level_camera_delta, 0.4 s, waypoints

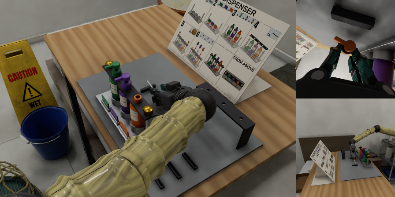R 38 588 642, -38 52 76, -89 1 -45, 28. Camera 653, 0 69 73, 100 0 0

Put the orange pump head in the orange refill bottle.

R502459499474545493472
